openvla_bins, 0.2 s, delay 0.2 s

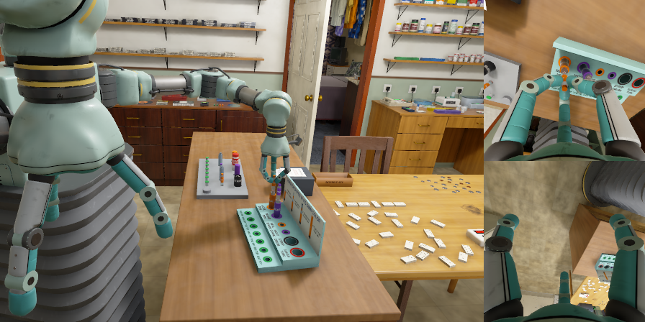R -164 81 343, -4 93 38, 17 -36 92, 142, tips 0 -82 147, 71 41 147, -71 41 147. L 103 57 1074, -1 92 39, 84 22 -49, 6, tips 0 12 146, 10 -5 146, -9 -4 145. Base. Camera 592, 4 -93 -37

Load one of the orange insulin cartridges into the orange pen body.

128 128 128 128 128 128 255 128 128 128 128 128 128 128 128 128 128 130 129 128 128 128 5 128 127 127 127 129 127 129 128 128 128 128 128
